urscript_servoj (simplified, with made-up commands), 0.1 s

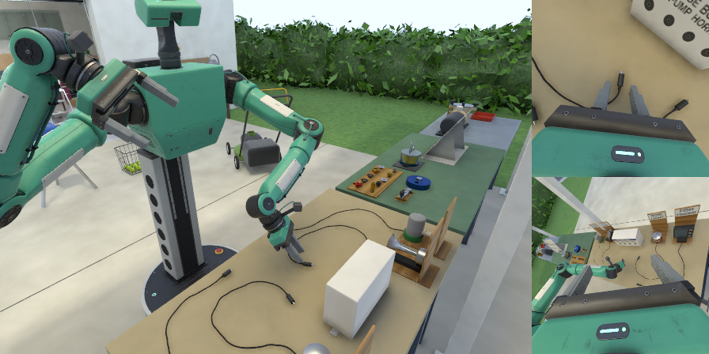R joints 53 62 -5 118 -84 89 33, 521 -335 543, 57 56 -60, 38 -83 -41, 110. L joints 70 9 -103 85 -143 88 117, 621 5 45, 51 29 -81, 49 -87 0, 35. Torso joints 660. Base. Camera 1044 -608 696, -60 66 -45, 75 66 -2
right: servoj([0.9232, 1.0813, -0.0900, 2.0675, -1.4606, 1.5574, 0.5797])
right: rq_move(0)
left: servoj([1.2173, 0.1523, -1.8048, 1.4830, -2.4891, 1.5305, 2.0392])
left: rq_move(173)
set_torso([0.660])
set_base([0.000, 0.000, 0.0000])

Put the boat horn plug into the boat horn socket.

right: servoj([0.9217, 1.0819, -0.0886, 2.0678, -1.4599, 1.5569, 0.5792])
left: servoj([1.1946, 0.1527, -1.8154, 1.4264, -2.5100, 1.4769, 2.0214])
set_base([0.000, 0.000, -0.0001])
